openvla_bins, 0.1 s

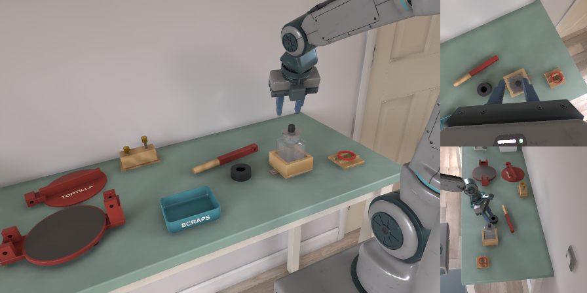R 181 -100 793, 5 58 82, 100 -9 0, 38. Camera 494, -8 -87 -48

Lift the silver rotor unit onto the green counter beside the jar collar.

130 131 129 128 128 128 88
